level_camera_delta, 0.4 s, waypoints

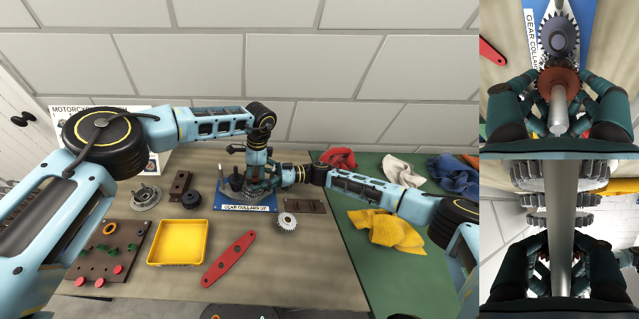R 54 440 363, -100 8 4, -4 0 -100, 15, tips 18 -14 132, 19 17 133, -19 68 130, -19 -67 130. L 50 434 363, 0 100 0, 4 0 100, 57, tips 19 35 130, 19 -38 131, -19 -39 131, -19 37 131. Base. Head -2 45. Camera 560, 0 71 71, 100 0 0

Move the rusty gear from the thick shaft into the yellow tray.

R500503499500500500485t500518491i500481493m500497501r500502501 L500490499500500500486t499474493i500540487m500543486r500459486 B500500500
